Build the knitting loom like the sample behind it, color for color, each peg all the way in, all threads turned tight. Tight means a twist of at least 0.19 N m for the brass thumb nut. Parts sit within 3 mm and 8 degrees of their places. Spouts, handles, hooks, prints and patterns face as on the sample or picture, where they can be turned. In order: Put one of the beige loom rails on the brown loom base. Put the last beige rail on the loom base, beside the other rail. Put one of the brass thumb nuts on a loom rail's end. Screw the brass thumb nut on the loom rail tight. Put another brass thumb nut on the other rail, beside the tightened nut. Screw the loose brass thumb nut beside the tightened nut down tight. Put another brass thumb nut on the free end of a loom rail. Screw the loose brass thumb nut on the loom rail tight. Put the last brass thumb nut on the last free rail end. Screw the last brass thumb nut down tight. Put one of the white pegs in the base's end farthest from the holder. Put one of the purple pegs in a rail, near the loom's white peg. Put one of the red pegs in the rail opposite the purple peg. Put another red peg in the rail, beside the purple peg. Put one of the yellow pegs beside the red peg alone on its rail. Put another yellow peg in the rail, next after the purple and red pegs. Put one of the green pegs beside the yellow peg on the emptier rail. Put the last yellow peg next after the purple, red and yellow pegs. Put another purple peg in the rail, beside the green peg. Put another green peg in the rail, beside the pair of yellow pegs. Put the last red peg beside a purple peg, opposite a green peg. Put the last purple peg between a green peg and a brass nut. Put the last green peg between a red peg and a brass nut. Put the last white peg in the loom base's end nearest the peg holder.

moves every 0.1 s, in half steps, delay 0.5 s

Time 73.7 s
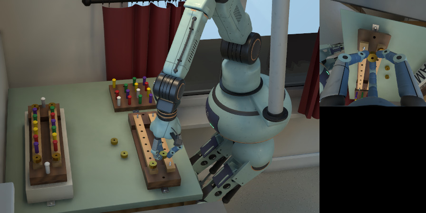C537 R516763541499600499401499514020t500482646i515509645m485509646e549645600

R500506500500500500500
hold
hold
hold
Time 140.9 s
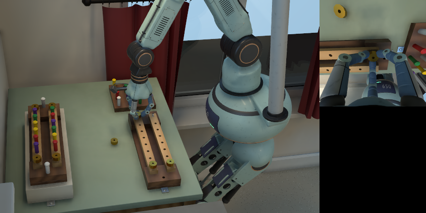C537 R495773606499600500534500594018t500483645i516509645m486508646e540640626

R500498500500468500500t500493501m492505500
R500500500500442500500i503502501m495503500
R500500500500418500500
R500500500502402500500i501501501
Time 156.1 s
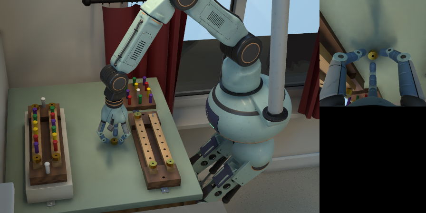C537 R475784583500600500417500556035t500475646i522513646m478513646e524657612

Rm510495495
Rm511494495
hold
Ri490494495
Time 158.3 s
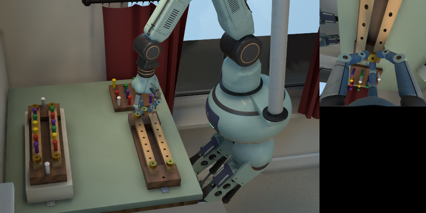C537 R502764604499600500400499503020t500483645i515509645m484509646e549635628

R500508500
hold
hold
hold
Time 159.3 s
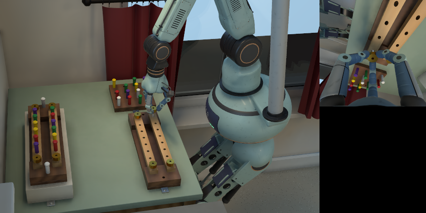C537 R509769609499600500400500490020t500483645i515509645m484509646e552634630

R500510500
R500510500
R500510500500502500500
R500506500500520500500
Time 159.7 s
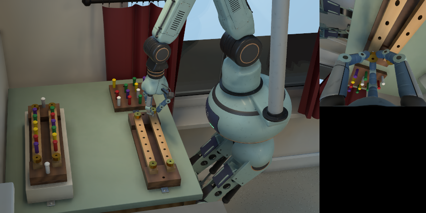C537 R509770609500600500400500490019t500484645i515509645m484510645e550634629

R498502500500544500500
R498502500500568500500
R498502500500586500500i479492488
R498502502500594502500
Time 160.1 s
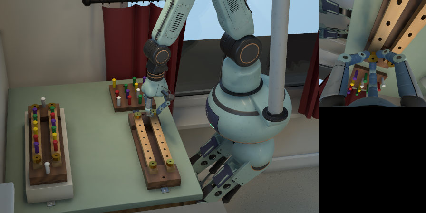C537 R509773609500600500400500490019t500484645i515509645m484509645e548635628

R498502502500596502500
R500502502498598500500
R500502502498596500500
R500502502500596500500
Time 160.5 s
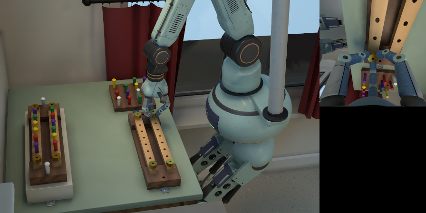C537 R509773609500600500404500528019t500484645i515508645m485510645e548636628

R500502502500596500500
R500502502500596500500
R500502502500596500500
R502502500500596500500
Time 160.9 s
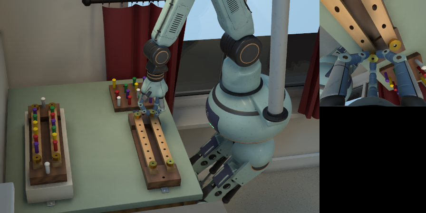C537 R508773609500600500445500584019t500483645i515508645m485509645e548636628

R502502500500594500500t500511494i484494492m516490491
R502502500500582500500t500504499i494498498m506496498
R502502500500562500500t500499500i501500500m499500500
R502502500500534500500t500497500i502501500m497501500
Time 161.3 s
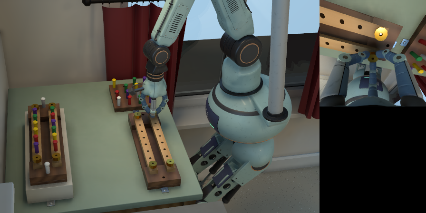C537 R508773609499600500513500599019t500483645i515508645m485509645e548636628

R500502500502508500500t500495500i503503500m495502500
R500500500502480500500t500493500i505505500m493503500
R500498500500458500500t500493501i505504501m495502501
R500498500500430500500t500496501
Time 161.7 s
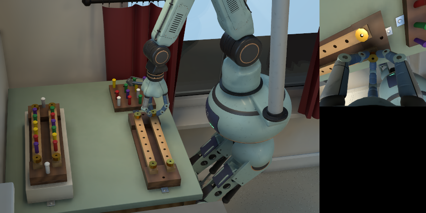C537 R508773609499600500569501573020t500483645i516508645m485510645e548636628

R500500500500408500500m499501501
R500500500500398498500
R500498500500398498500
R500498500500396500500
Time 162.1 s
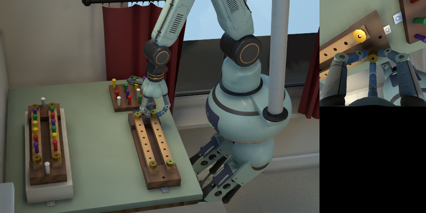C537 R508773609499600501571500571029t500478645i520511646m480512645e548636628

R500500500500396500500
R500500500500396500500
R500498500500396500500
R500498500500396500500
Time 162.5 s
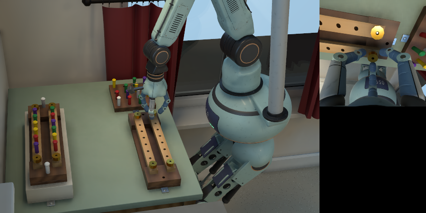C537 R509773609500600500507500600037t500473646i523513646m477514646e548636628

R500500500500398500500
R500500500500398500500
R500500500500396500500
R500498500500396500500
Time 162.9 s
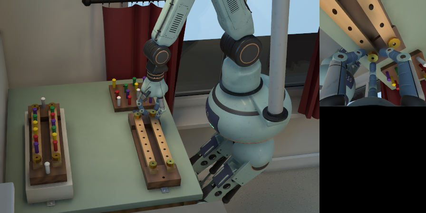C537 R508773609499600500435499576037t500474646i523513646m477514647e548636628

R500498500502396500500
R500500500502396500500
R500500500500396498500
R500498500500398498500
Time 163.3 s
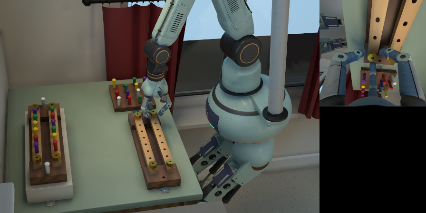C537 R509773609499600500400499509037t500474646i523513646m477514647e548635628

R498498500500398500500
R500500500500396500500
R500502500500396500500
R500502500500396500500
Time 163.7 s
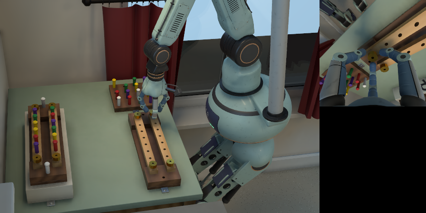C537 R509772609499600500423500436037t500474646i523513646m477514647e549635628

R500500500500396500500
R500500500500396500500
R500502500500396500500
R500502500500396500500
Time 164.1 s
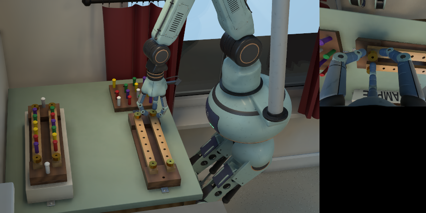C537 R509772609500600500489500401037t500474646i523513646m477514647e549635628

R500500500500398500500t500505500i495497500m505497500
R500500500500396500500t500503500i498499499m502498499
R500500500500400502500t500507498i490494496m510494496
R500502500500416502500t500504500i496498500m504498500
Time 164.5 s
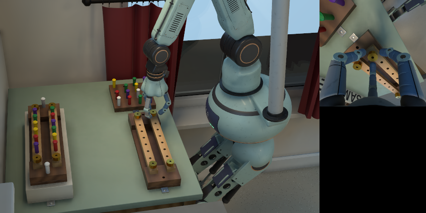C537 R508772609500600500562500422037t500474646i523513646m477514647e548635628

R500500500500438500500t500503501i498499501m502499501
R500500500500466500500t500498501i502501501m497501501
R500500500500488500500t500505497i492496496m507496496
Rt500515493i482489490m518489490
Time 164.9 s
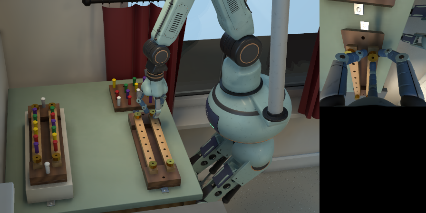C537 R508773609500600500599500487030t500477646i520511646m480512646e548635628

Rt500519491i477487486m523487486
R500500500500504500500t500512496i485492493m515492493
R500498500500522500500i485492492
R500498500500544500500t500511495i485491492
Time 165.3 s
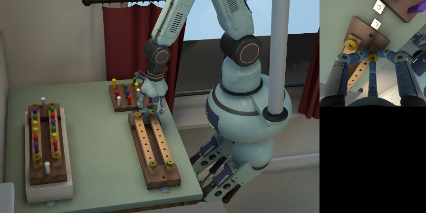C537 R508773609499600500597501525025t500480647i518510646m483510646e548635628

R500500500500572500500
R500500502500592500500
R500500502500602500500t500512494i483491491m516492491
R500500500500604500500t500514493i481489489m518490489
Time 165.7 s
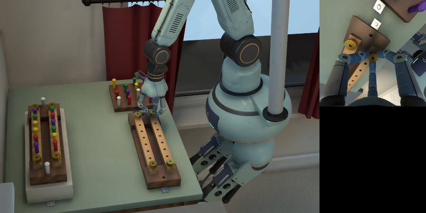C537 R508773609499600500597501523019t500482646i516509645m485508645e548636628

R500500500500604500500t500516492i479488488m520489488
R500500500500604500500t500516491i478488486m521489487
R502500500500602500500
R502500500500604500500
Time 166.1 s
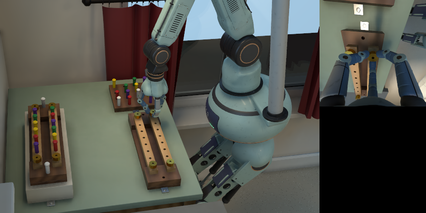C537 R508773609499600500594501466019t500482646i516509645m485508645e548635628

R502500500500606500500
R500500500500604500500
R500500500498604500500
R500500498498604500500
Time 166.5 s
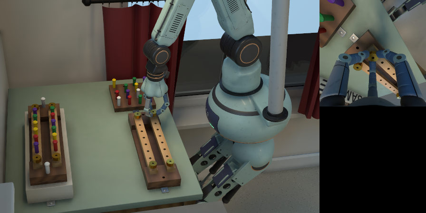C537 R508773609499600500552501415019t500483646i516509645m485508645e548635628

R500500498500602500500
R500500498500602500500
R500500498500604500500
R500500498500604500500
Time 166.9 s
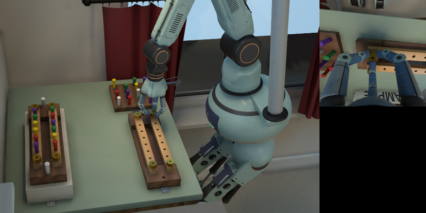C537 R508773609499600500468500405019t500483645i515509645m485508645e548636628

R500500498500604500500
R500500498500604500500
R500500498500604502500
R500500498500602502500
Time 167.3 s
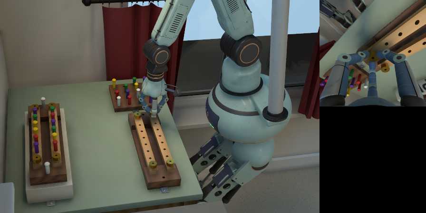C537 R508773609500600500416500446019t500483645i515509645m485508645e548636628

R498500498498602500500t500516492i479487487m522490487
R498500500498604500500
R498500500500604500500
R498500498500604500500
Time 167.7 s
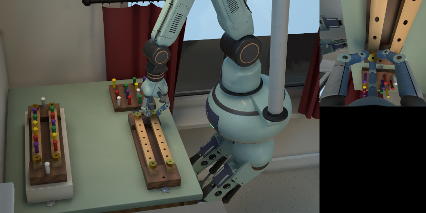C537 R509773609500600500402500521019t500483645i515509645m485508645e548636628

R498500498500604500500
R498500500500604502500
R498500500500606502500
R498500500500602500500t500512494i483490490m517492490
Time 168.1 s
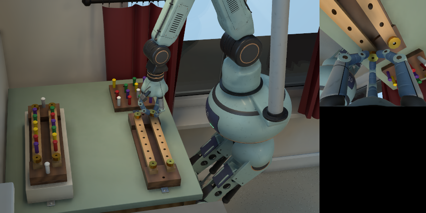C537 R509773609500600500444500583019t500483645i515509645m485508645e548636628

R498500500500584500500t500504498i494497497m506497497
R498500500500562500500t500499500i501500500m499500500
R500500500500532500500t500497500i503501500m498501500
R500500502500506500500t500495500i504502500m496502500
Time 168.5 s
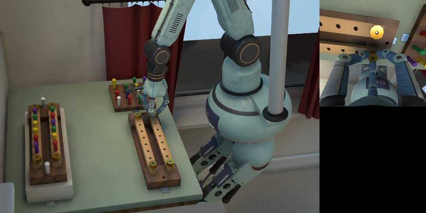C537 R509773609499600500528500596019t500483645i516509645m486508645e548636628

R500500502500480500500t500493500i506504500m493504500
R500498500500458500500t500494501i505503501m494504501
R500498500500430500500
R500498500500408500500i501501501m498501501
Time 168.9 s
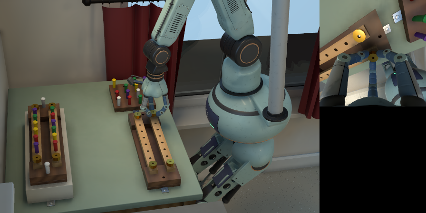C537 R508773609500600500575500566022t500481646i517509646m484509646e548636628

R500500500500398500500
R500500500500396500500
R500500500500396500500
R500498500500398500500
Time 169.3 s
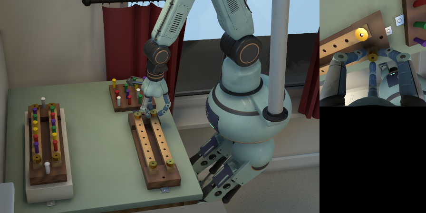C537 R508773609500600500559500580036t500474646i523513646m478513646e548635628

R500498500500396500500
R500500500500396500500
R500500500500396500500
R500500500500396500500
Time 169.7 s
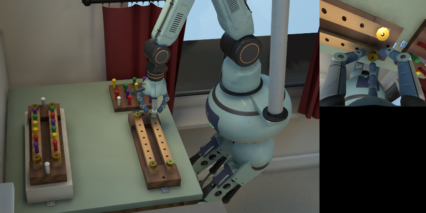C537 R509773609500600500488500599038t500473646i523513647m477513647e548635628

R500500500500398500500
R500500500500396500500
R500500500502398500500
R500500500502396500500
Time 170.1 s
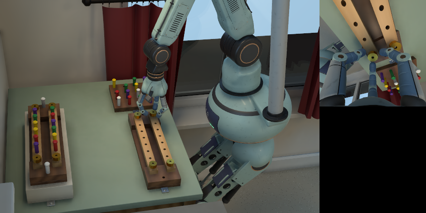C537 R509772609499600500422500562038t500473646i523513647m477513647e548635628

R500500500500396500500
R500500500500398500500
R500500500500396500500
R500500500500394500500
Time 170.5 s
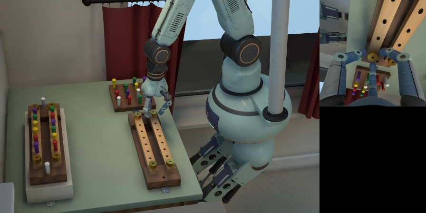C537 R509772609499600500400499490038t500473646i523513647m477513647e549635628

R500502500500396500500
R500502500502396500500
R500500500502396500500
R500500500500396500500
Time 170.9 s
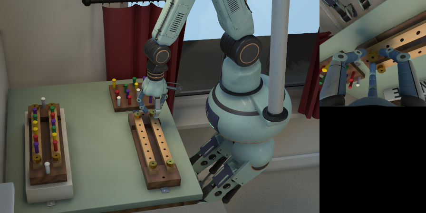C537 R509772609499600500436499424038t500473646i523513647m477513647e549635628

R500500500500396500500
R500502500500396500500
R500502500500396500500
R498500500502396500500t500505500i495497500m505497500
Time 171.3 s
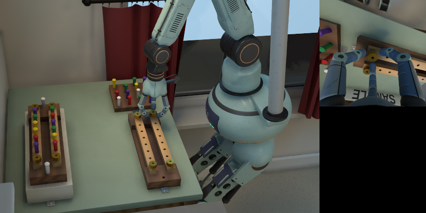C537 R509773609499600500508500400038t500473646i523513647m477513647e548635628

R500500500502396500500t500503500i497499499m502499499
R500502500500400500500t500508498i490494496m510494496
R500502500500416500500t500505500i496498500m504498500
R500500500500438500500m502499501
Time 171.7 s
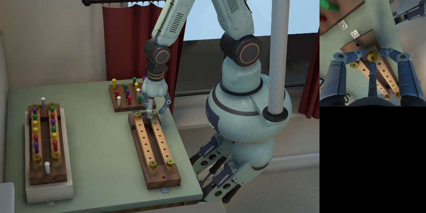C537 R509773609499600500576500435038t500473646i523513647m477513647e548635628

R500498500500466500500t500502501i504502502m497502502
R500500500t500502499i497498499m503499499
Rt500509496i488492494m512493494
Rt500515492i479488488m521488488
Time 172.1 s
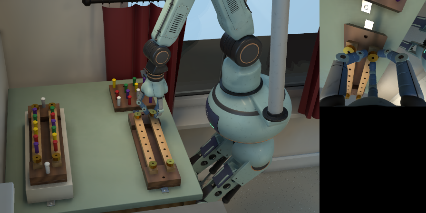C537 R508773609499600500600501504024t500479646i517510645m483510645e548636628

R500500500500504500500t500517491i478487486m522487487
R500498500500522500500m520488487
R500498500500544500500
R500498500500570500500
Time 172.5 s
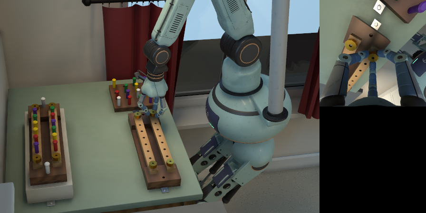C537 R508773609499600500597501525025t500481646i518511647m482510646e548636628

R500498500500592500500
R500498500500602500500
R500498500500604500500
R500498500500606500500
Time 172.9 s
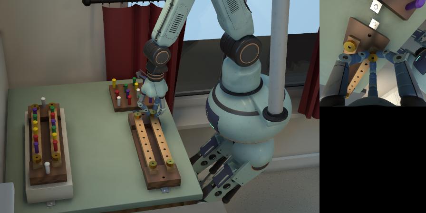C537 R509773609499600500599501514019t500483645i515509645m485509645e548636628

R500498500500604500500
R500498500500604500500m519487488
R500498500500604500500
R500498500500604502500
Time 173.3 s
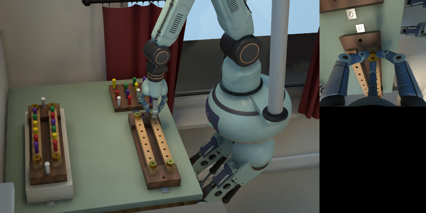C537 R509773609500600500586501449019t500483645i515509645m485509645e548636628

R500498500500602502500
R500498500498602500500
R500498500498604500500
R500498500500604500500
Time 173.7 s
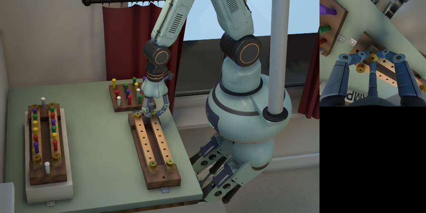C537 R508773609500600500535500406019t500483645i515509645m485509645e548636628

R500498500500604500500
R500498500500602500500i480488487m519486487
R500498500500604500500
R500498500500604500500
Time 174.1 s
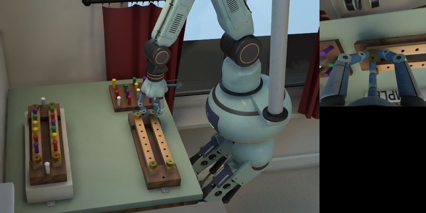C537 R508773609499600500451500413019t500483645i515509645m485509645e548636628

R500498500500604500500
R500498500500606502500
R500498500500604502500
R500498500500604500500
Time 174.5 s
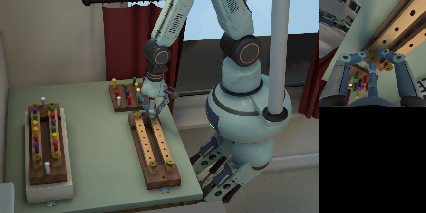C537 R508773609500600500404500472019t500483645i515509645m485509645e548636628

R500498500498604500500
R500498498500602500500
R500498498500602500500i481487487
R500498500500604502500
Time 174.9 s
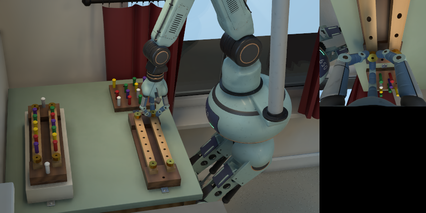C537 R508773609500600500408499539019t500483646i515509645m484508645e548636628

R500498500500604502500
R500498498500604500500
R500498500500600500500t500513494i485490491m514490491
R500498500500584500500t500504498i495496497m505496497
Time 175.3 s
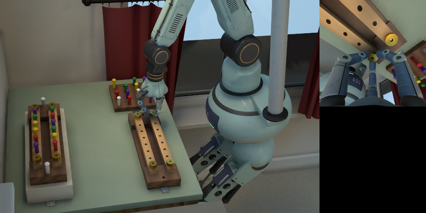C537 R508773609500600500470500595019t500483645i515509645m484508645e548636628

R500498498500562500500t500499500i501501500m499500500
R498498500500534500500t500497500i502502500m497501500
R498498500500506500500t500495500i503502500m496502500
R500498500500480500500t500493500i506504500m494503500
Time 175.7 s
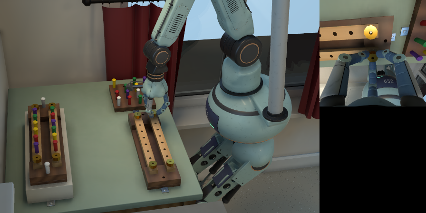C537 R509773609500600500545500589019t500483645i515509645m484508645e548636628

R502500500500456500500t500494501m495503501
R502500500500430500500i504502501
R500500500500408500500
R500498500500398500500
